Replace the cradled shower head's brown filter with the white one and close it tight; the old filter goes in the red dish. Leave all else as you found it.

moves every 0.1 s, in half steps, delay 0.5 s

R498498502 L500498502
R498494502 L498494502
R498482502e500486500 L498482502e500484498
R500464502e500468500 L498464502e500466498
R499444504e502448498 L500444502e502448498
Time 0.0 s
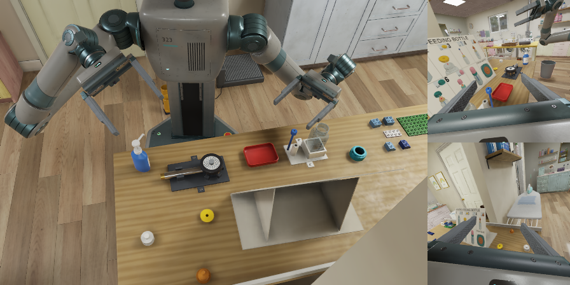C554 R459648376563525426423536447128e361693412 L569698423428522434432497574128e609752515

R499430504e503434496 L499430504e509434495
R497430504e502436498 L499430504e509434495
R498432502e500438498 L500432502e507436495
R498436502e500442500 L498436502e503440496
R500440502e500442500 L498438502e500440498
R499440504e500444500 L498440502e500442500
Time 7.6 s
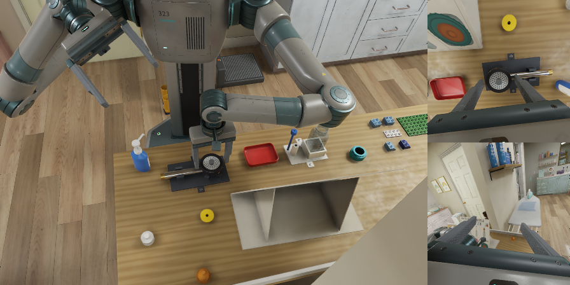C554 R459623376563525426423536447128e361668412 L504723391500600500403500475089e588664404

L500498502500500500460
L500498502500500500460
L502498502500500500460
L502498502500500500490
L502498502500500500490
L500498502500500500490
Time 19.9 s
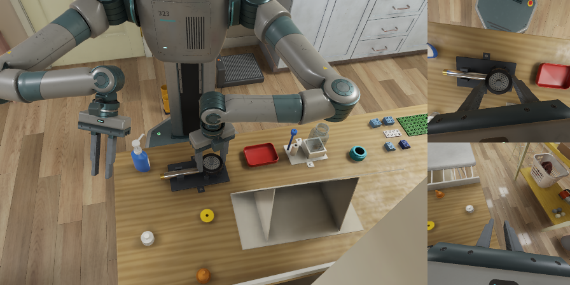C554 R427697363487579440402500522029e353658416 L504724391500600500589500546073e588657403

L500498502500350500500
L500498502500348500500
L500498502500348500500
L500498502500348502500
L500498500500348502500
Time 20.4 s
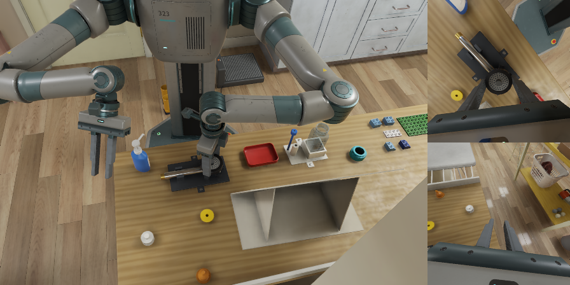C554 R427698363487579440402500522029e353658416 L504724391500600500526500597073e588659403

L500498502500348500500
L500498502500348500500
L500498502500348500500e500512502
L502498502500348500500
L502498502500350500500
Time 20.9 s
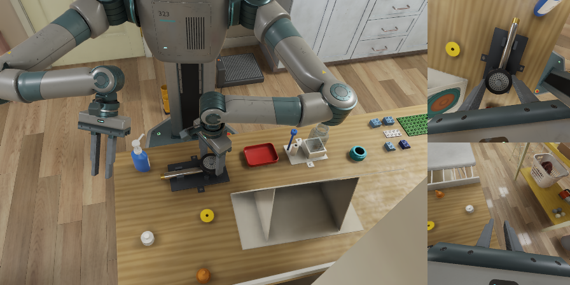C554 R427698363487579440402500522029e353658416 L504724391500600500432500574073e588661403

L502498502500350500500
L502498502500348500500
L500498502500348500500
L500498502498356500500
L500498502500394500500e496506499
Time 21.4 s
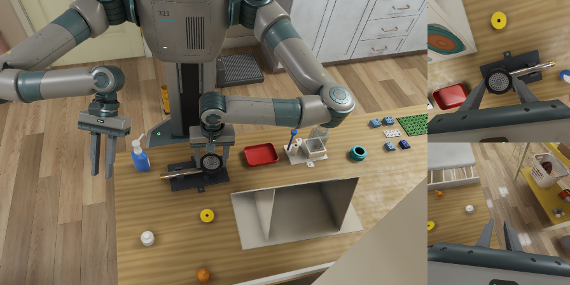C554 R427697363487579440402500522029e353658416 L504724391500600500402500482073e587664404

L500498502500436500511
hold
hold
hold
L502498502500508500500
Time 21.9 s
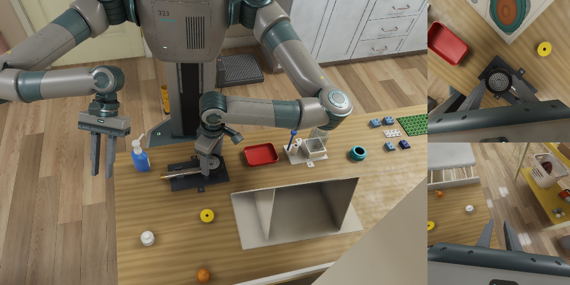C554 R427698363487579440402500522029e353658416 L504724391500600500460500408073e587668404

L502498502500546500500
L502498502500590500500
L500498500498624500500
L500498500498642500500
L500498502500648500500
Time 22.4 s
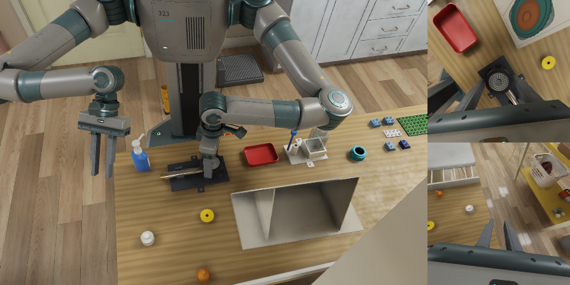C554 R427698363487579440402500522029e353658416 L504724391500600500479500402084e587668404

L500498502500650500500
L500498502500652500500
L500498502500652500500e506484499
L502498502500652500500
L500498502500652500500
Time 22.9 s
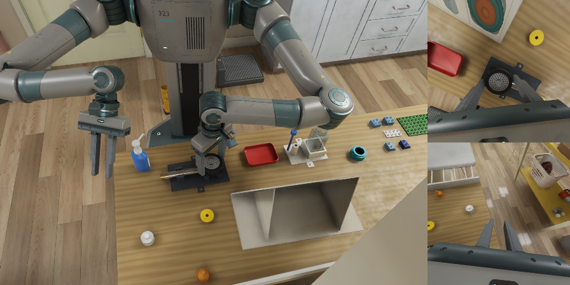C554 R427697363487579440402500522029e353658416 L504724391500600500425500434084e587666404

L500498502500652500500
L500498502500652500500
L500498502500652500500e502484498
L502498502500652500500
L502498502500652500500
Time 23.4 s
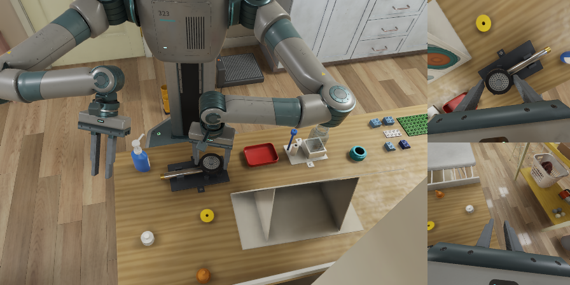C554 R427697363487579440402500522029e353658416 L504724391500600500404500528084e587663404

L502498502500652500500
L500498502500652500500
L500498502500652500500
L500498502500652500500e498486498
L500498502500644500500
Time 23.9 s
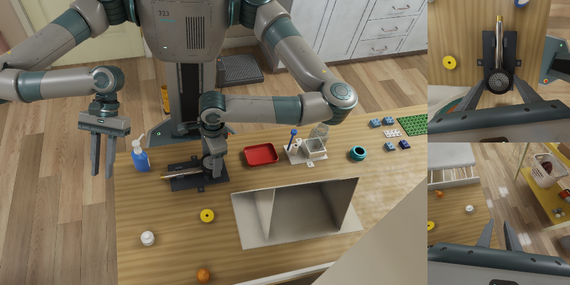C554 R427697363487579440402500522029e353658416 L504724391500600500473500596084e588660403

L500498500500606500500
L500498502500564500500
hold
L500498502500510500460
L500500502500502500460
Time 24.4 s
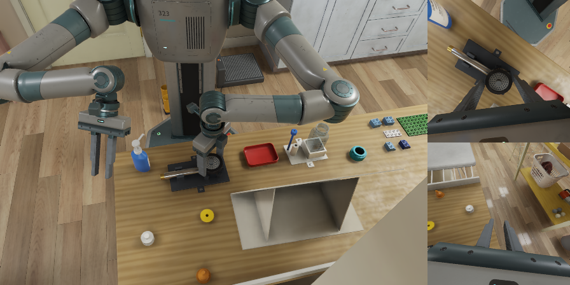C554 R427698363487579440402500522029e353658416 L504724391500600500567500574084e588658403

L502500502500500500460
L502500502500500500490
L502500502500500500490
L502500502500500500490
hold
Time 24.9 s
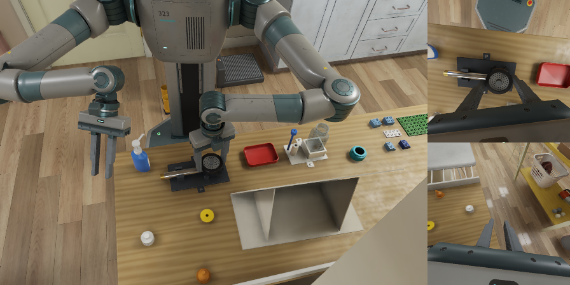C554 R427697363487579440402500522029e353658416 L504724391500600500590500544073e588657403

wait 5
L500498502500454500500
L500498502500410500500
L500498502500372500500
L500498502500356500500e496508499
L500498502500350500500
L500498502500348500500
L500498500500348500500
L500498500500348500500
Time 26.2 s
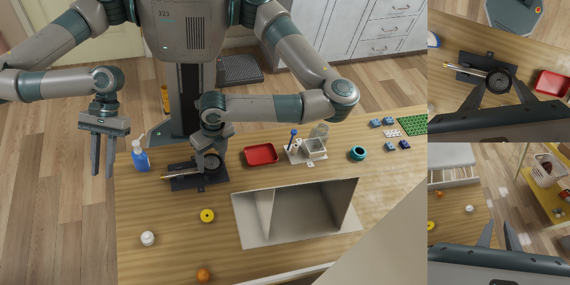C554 R427698363487579440402500522029e353658416 L504724391500600500575500566073e588657403

L502498500500348500500
L502498502500348500500
L502498502500348500500e500514502
L500498502500348500500
L500498502500348502500
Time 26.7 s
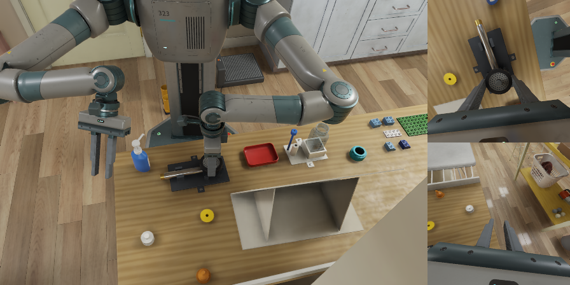C554 R427697363487579440402500522029e353658416 L504724391500600500487500599073e588659403

L500498502500348502500
L500498502500348500500e502514502
L500498502500348500500
L500498502500348500500
L500498502500348500500
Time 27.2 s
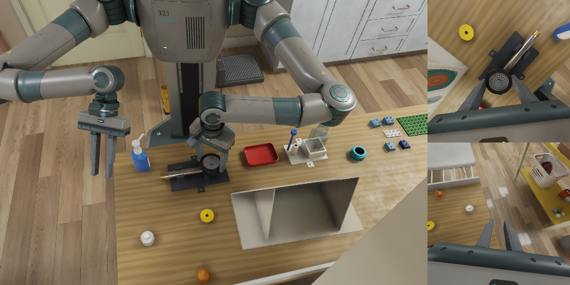C554 R427697363487579440402500522029e353658416 L504724391500600500409500542073e587662404

L500498502500348500500
L500498502500356500500e500514502
L500496502498394500500
L502494502498436500500
L502490502
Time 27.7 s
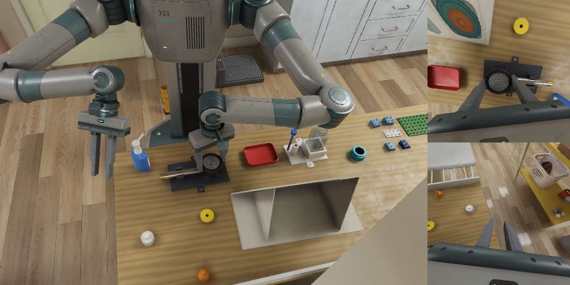C554 R427697363487579440402500522029e353658416 L504724391500600500416500445073e587665404

L502486502
hold
L500490502
hold
L500496502
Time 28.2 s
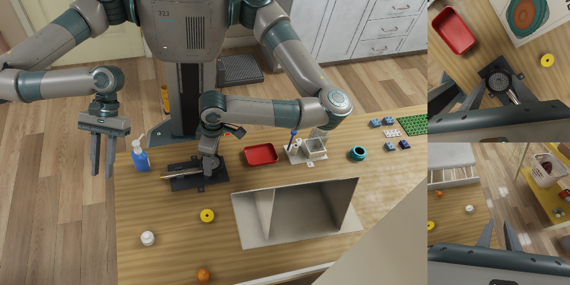C554 R427698363487579440402500522029e353658416 L504723391500600500476500403073e587667404

hold
hold
L500474500500502500500
R504496503 L497452495500508500500
R517480509500498500500e510472489 L483436477500520500500
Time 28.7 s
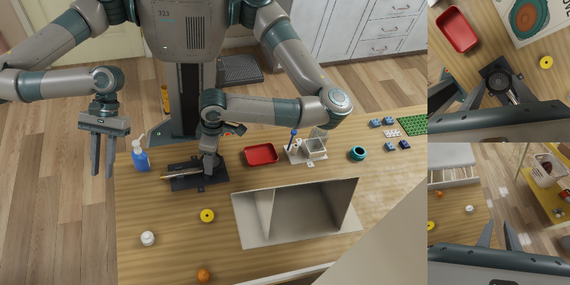C554 R427697363487579440402500522029e353658416 L504722391500600500479500402073e587666404

R536462516500494500500e519446481 L467440454502534500500e464446474
R563440526500488500500e537406467 L450456431500544500500e444436467
R586426536502486500500e555380462 L440476416500548500500e432446467
R605422543502484500500e572378457 L435494409498550502500e424470470
R618428549502482500500e586376457 L436508407498552502500
R627444552502482500500e600400455 L436522407498552502500
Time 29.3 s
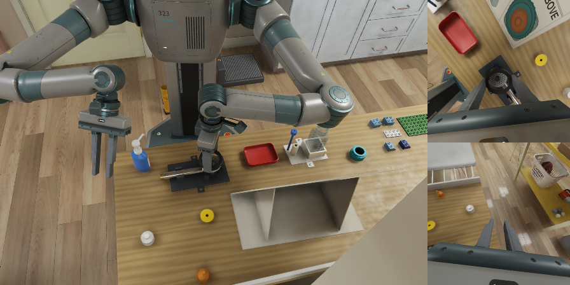C554 R428696364487579440402500521029e354657415 L503715389500600500473500404073e586663403

R633462555500480500500e612410459 L435536411498552500500
R637484556500482500500e620428458 L438548415498552500500
R637506556500482500500e626458457 L441560422498552500500
R633530555502482498500e626490459 L451572436498550502500
R629550553502480498500e624522461 L461580449498548502500
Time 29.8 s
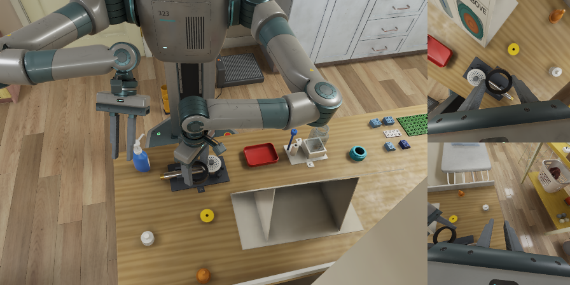C554 R443685369492579439401500513029e364637408 L492712375500600501447501415073e574655397

R622568549500480498500e617538466 L475576468498538502500
R616580548500480500500 L486564484498528502500
R608592545498480500500 L493546495
R602598544498480500500 L498530500
R593600539498482498500 L498518502
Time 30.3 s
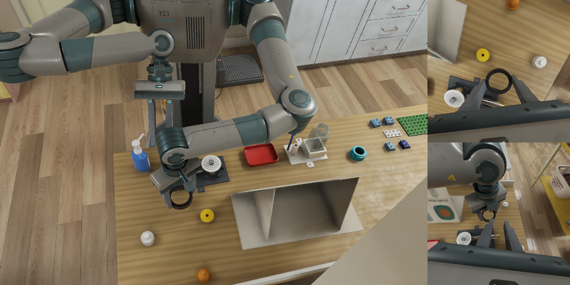C554 R471683380500579439400500500029e388624400 L480722358501600501419501441073e558658393

R582596535498484498500
R564582528500486498500e557560495 L500502502
R547564524500488500500
R530540515
hold
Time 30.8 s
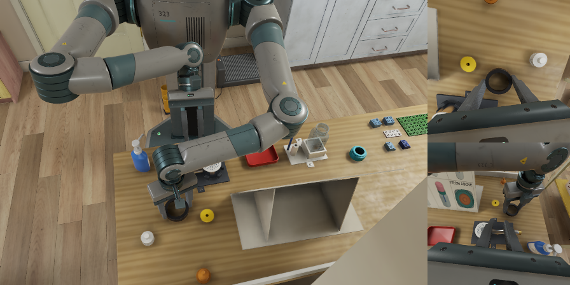C554 R493699389508579439401499487029e410633394 L478733354500600500411500454073e553664393

hold
hold
hold
hold
hold
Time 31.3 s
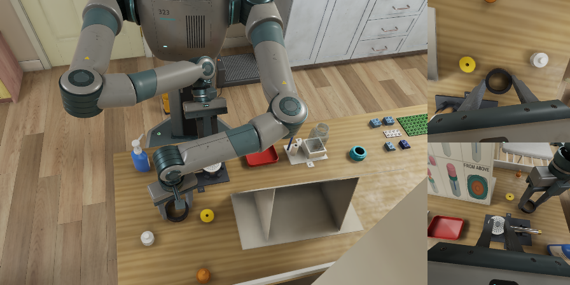C554 R504713393513579440402500479029e423644392 L478734354500600500411500454073e553664393

R498498502
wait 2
R500504490
R501508480
R502512476
R503514478
R502518486
R501520494
R500520498
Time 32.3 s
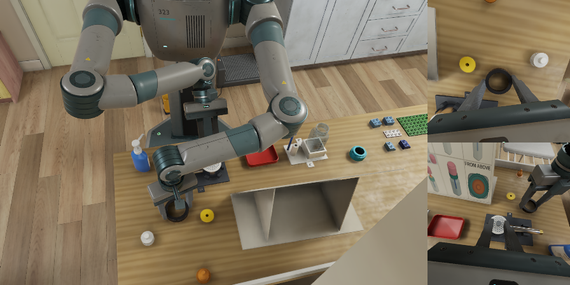C554 R504714393513579440402500479029e423645392 L478734354500600500411500454073e553664393

R500518502
R500514502
R500508502498500500471
hold
hold
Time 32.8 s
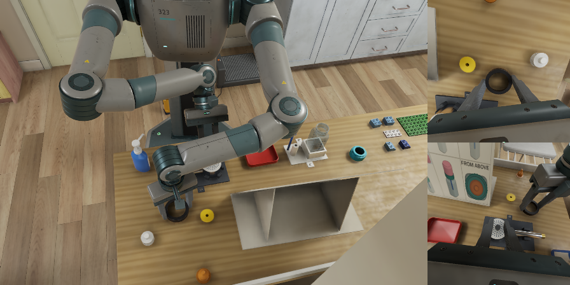C554 R504717389513579440402500479029e422647392 L478734354500600500411500454073e553664393

hold
hold
hold
L500500502500500500516
hold
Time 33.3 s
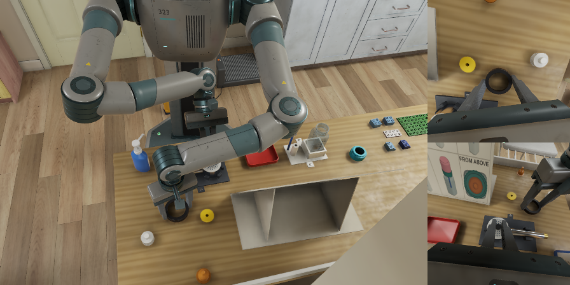C554 R504720389513578439402500479015e422649393 L478734354500600500411500454073e553664393

hold
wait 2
R500494502
R499484504 L500494502
R491464505500506498500 L500476502
R478448511502512498500e490464498 L501452504498506502500e499490496
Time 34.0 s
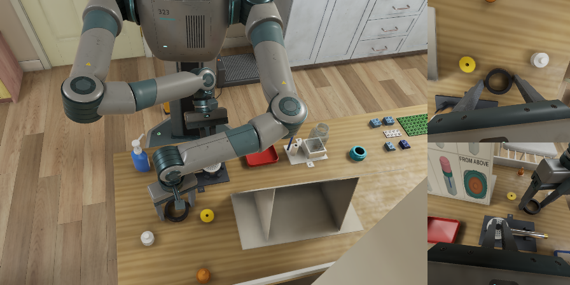C554 R504720389513578439402500479015e422649393 L478734355500600500411500454089e553664393

R442446523502524500500e480460499 L511428518488530510500e550470504
R405458538504534501500e477432503 L526416539479560519500
R375480547504542501500e473422506 L545422560470582526500
R362502551502548502500e475428504 L560440582463594527460
R361530549502550502500e485448506 L570458594458598524460
R366552544500552502500e493480503 L573470603452598521460
R378570542500550502500e496520499 L574482607449598516500
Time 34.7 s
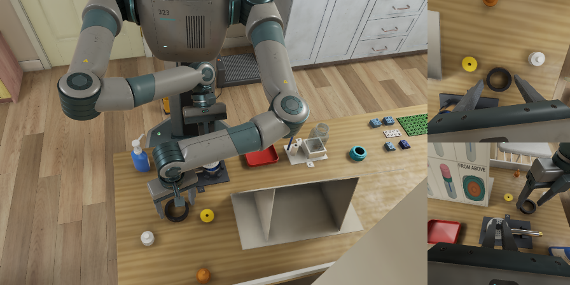C554 R501714390511579439401501484015e421645392 L478729355499600499410499457089e555662393

R392582542498546502500e497560495 L574490609446594512500
R421576536498534502500e501572496 L573498604444588509500
R447564528498524502500e503564496 L566504597444578505500
R473546518e505548497 L554506581453564505500
R486532510 L540506565461548502500
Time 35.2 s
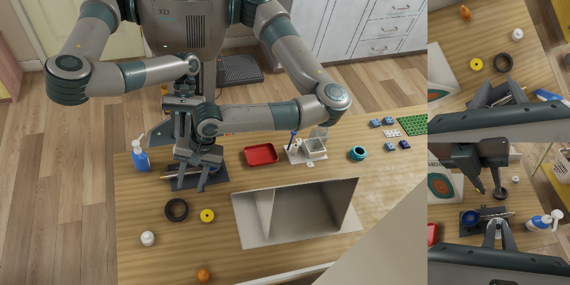C554 R478715398493579440401501513015e417634393 L489718368478596481403481516046e585659402

R493518505 L524504540476530500500
hold
hold
hold
hold
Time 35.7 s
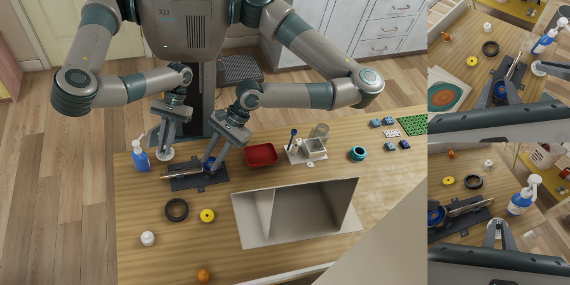C554 R463728404479579442406501535015e418644392 L502717387457584466430492571030e615663424

hold
hold
hold
L496498499
hold
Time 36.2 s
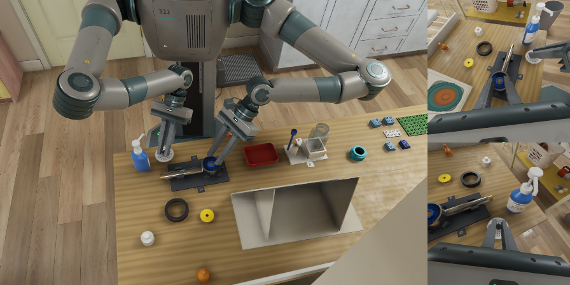C554 R462730405478578442407500536015e418646392 L506718392452580464440500580030e621664431

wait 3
L490504496
L481508493
L477512490
L479514491
L485512494
L492512499
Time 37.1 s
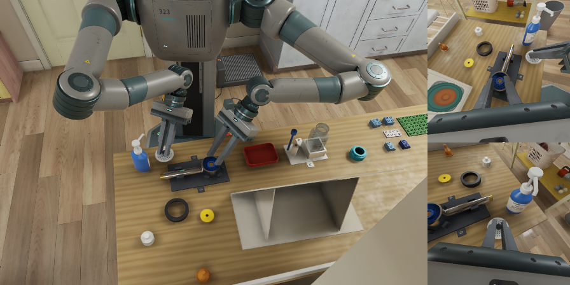C554 R462730405478578442407500536015e418646392 L505718392452580464440500580030e621664431

L494512501
L498514502
hold
R498502502500500500514 L498508502500500500470
hold
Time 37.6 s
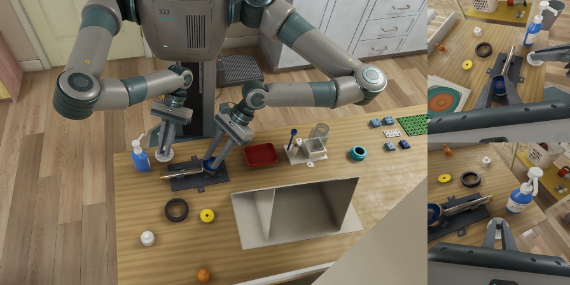C554 R462730405478578442407500536015e418646392 L502721390452580464440500580030e618666428

hold
R500500502
hold
hold
R500494502
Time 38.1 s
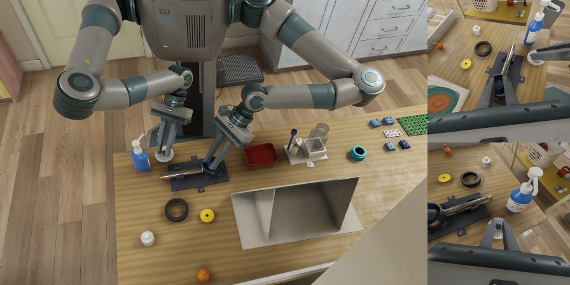C554 R462731405478578442407500536029e418646392 L502723390452580464440500580022e617668428

R502476498500498500500 L500500502500500500500
R509454491502490498500
R537440467504470499500 L500494502
R567434446507446497500e450404508 L498486500
R591440433505422497500e441402515 L501466496500498500500
R602448433501408496471e428412517 L508450489500496500500e505464495
R604464441495400495500e423440516 L542450478500488500500e526458518
R599480449489398494500e423466516 L580462468498480498500e549460548
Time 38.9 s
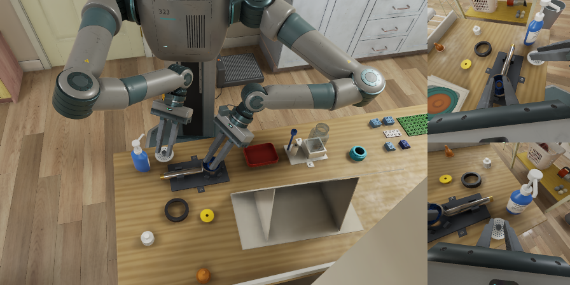C554 R463728404479579442406500534029e418645392 L502723390452580464440500580022e618668429

R588506457485406496500e430502509 L612492471500472498500e569476578
R570528468483420495500e441528505 L625522479500470500500e572494596
R544542480486446496500e460544500 L614554494500468500500e559512590
R522544491e476548498 L593574502500470500500
R507538497e488538496 L559576509498476500500
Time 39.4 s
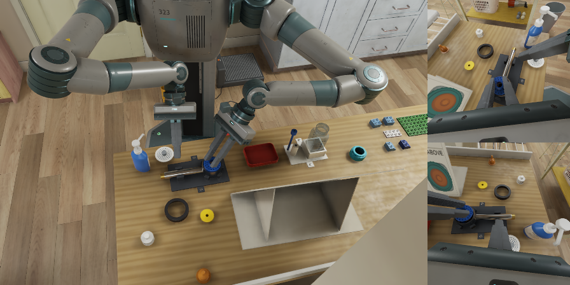C554 R478718393507580441401501489000e408628395 L503717388452580463438500579022e619664428

R500532500e494536497 L531566511498484500500
R500528502e494538497 L513546510
R499526504e490546498 L503532507
R497528504e492542499
Re498528498
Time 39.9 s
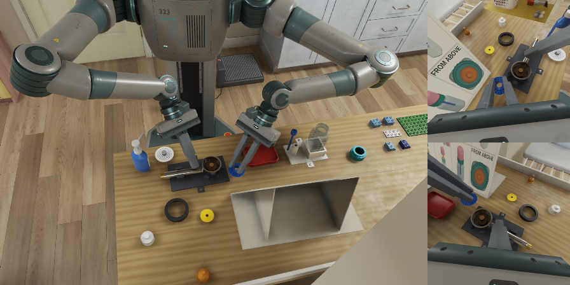C554 R491722387537575445417500444000e398631396 L525722384460580455424499566022e630663445

hold
hold
hold
hold
L500500500
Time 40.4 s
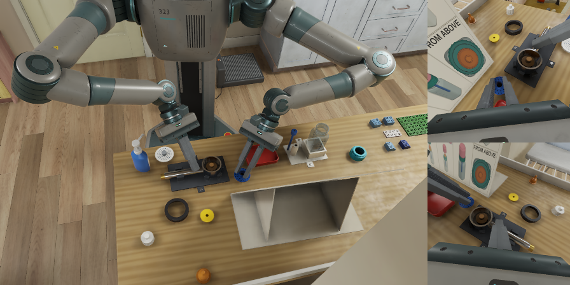C554 R492725386539573443418500443000e396637395 L529731386464579451420500560022e632668449

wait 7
L498500500500500500515
hold
hold
L498484500502502498500
L496460497502504498500
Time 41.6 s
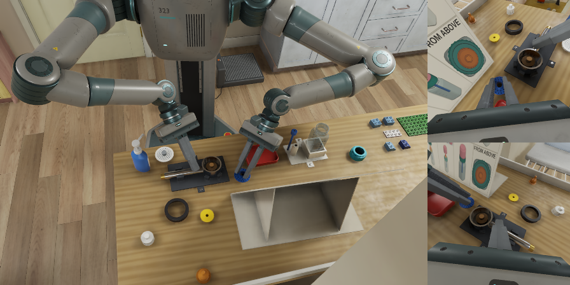C554 R492725386540572443418500443000e396637395 L529731386464579451420500560022e632667449

L472436500505510495500
L439422503507518493500
L403430513509524491500e441472398
L383450524510528489483e420478380
L386474533509526491500
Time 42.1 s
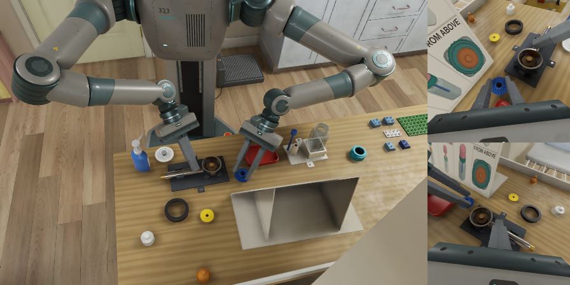C554 R492725386540572443418500443000e396637395 L529731386464580452420500560037e632667449

L405492536507522493500
L437500531
L464502521504508499500
hold
hold
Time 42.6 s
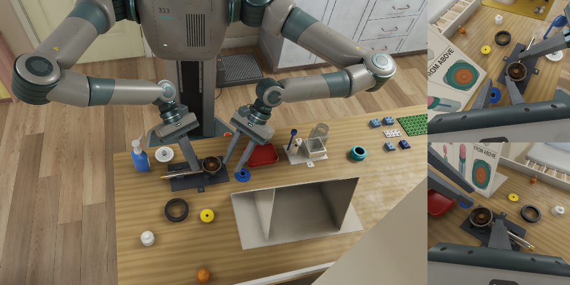C554 R492725386540572443418500443000e396637395 L517719387462583459427500569031e625662436

hold
hold
L493504493
L488508486
L484512483
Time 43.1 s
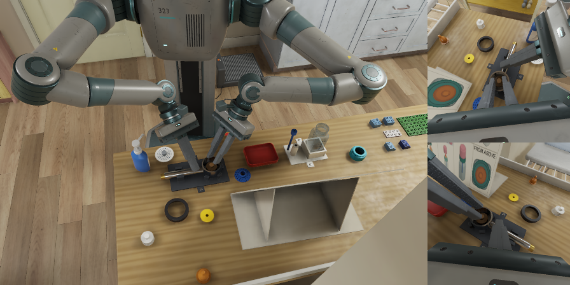C554 R492725386540572443418500443000e396637395 L505718392461586466434500575020e615662424

L486516486
L489520490
L494524497
L498524500
L500520500
L500516500
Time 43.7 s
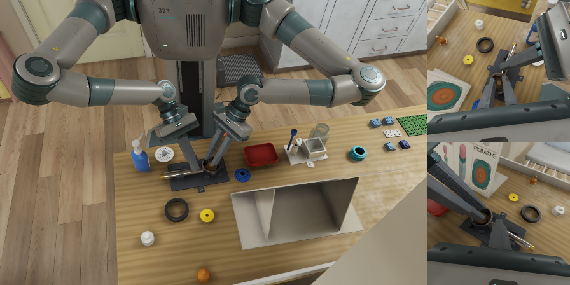C554 R492725386540572443418500443000e396637395 L503719391461586467435500576020e614663423

hold
hold
hold
L500502498498500500479
hold
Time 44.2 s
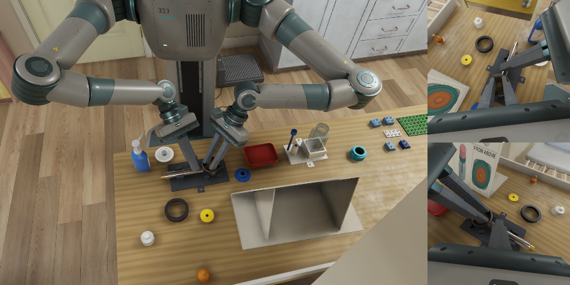C554 R492725386540572443418500443000e396637395 L502723389461586467435500576020e612666423

hold
hold
hold
hold
L500500500
